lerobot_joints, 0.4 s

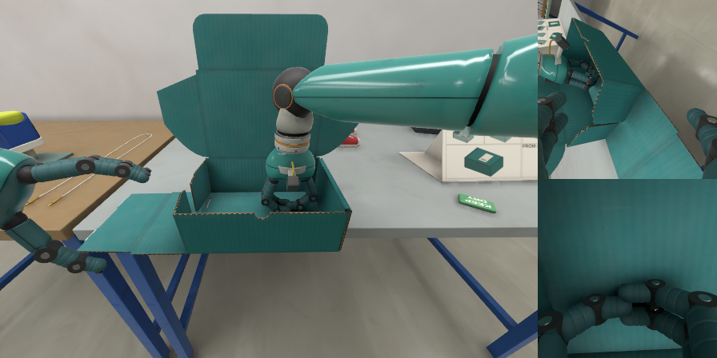R joints 71 20 -62 61 64 -84 -39, 525 -39 777, 1 1 -100, -1 100 1, 0, tips 0 -5 125, 12 1 125, -12 1 126. L joints 49 85 -71 113 144 -25 -67, 397 207 874, 24 -77 -59, -46 44 -77, 121, tips 0 70 146, 12 -68 147, -12 -69 147. Torso joints 481. Base. Head 0 32. Camera 195 0 1059, 85 0 -52, 0 -100 0
{"right_j1.pos": 71.2, "right_j2.pos": 19.9, "right_j3.pos": -61.8, "right_j4.pos": 61.2, "right_j5.pos": 63.7, "right_j6.pos": -83.8, "right_j7.pos": -38.9, "right_grip.pos": 0, "right_thumb_x.pos": 0.0, "right_thumb_y.pos": -5.0, "right_thumb_z.pos": 124.5, "right_index_x.pos": 11.5, "right_index_y.pos": 1.0, "right_index_z.pos": 125.4, "right_middle_x.pos": -11.5, "right_middle_y.pos": 0.5, "right_middle_z.pos": 125.7, "left_j1.pos": 49.5, "left_j2.pos": 85.3, "left_j3.pos": -71.4, "left_j4.pos": 113.2, "left_j5.pos": 144.4, "left_j6.pos": -25.2, "left_j7.pos": -66.7, "left_grip.pos": 96, "left_thumb_x.pos": 0.0, "left_thumb_y.pos": 69.6, "left_thumb_z.pos": 145.8, "left_index_x.pos": 11.5, "left_index_y.pos": -68.0, "left_index_z.pos": 147.0, "left_middle_x.pos": -11.5, "left_middle_y.pos": -68.6, "left_middle_z.pos": 146.9, "t1.pos": 481.3, "forward.pos": 0.0, "left.pos": 0.0, "turn_left.pos": 0.0, "pan.pos": 0.0, "tilt.pos": 31.6}

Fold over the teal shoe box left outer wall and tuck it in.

{"right_j1.pos": 70.4, "right_j2.pos": 18.8, "right_j3.pos": -62.5, "right_j4.pos": 58.2, "right_j5.pos": 63.3, "right_j6.pos": -82.3, "right_j7.pos": -40.3, "right_grip.pos": 0, "right_thumb_x.pos": 0.0, "right_thumb_y.pos": -2.1, "right_thumb_z.pos": 125.6, "right_index_x.pos": 11.5, "right_index_y.pos": -0.4, "right_index_z.pos": 127.5, "right_middle_x.pos": -11.5, "right_middle_y.pos": -0.5, "right_middle_z.pos": 127.7, "left_j1.pos": 19.0, "left_j2.pos": 77.8, "left_j3.pos": -49.6, "left_j4.pos": 107.2, "left_j5.pos": 161.1, "left_j6.pos": -29.0, "left_j7.pos": -86.2, "left_grip.pos": 86, "left_thumb_x.pos": 0.0, "left_thumb_y.pos": 60.0, "left_thumb_z.pos": 147.9, "left_index_x.pos": 11.5, "left_index_y.pos": -59.5, "left_index_z.pos": 148.0, "left_middle_x.pos": -11.5, "left_middle_y.pos": -59.7, "left_middle_z.pos": 147.9, "t1.pos": 481.3, "forward.pos": 0.0, "left.pos": 0.0, "turn_left.pos": 0.0, "pan.pos": 0.0, "tilt.pos": 31.6}
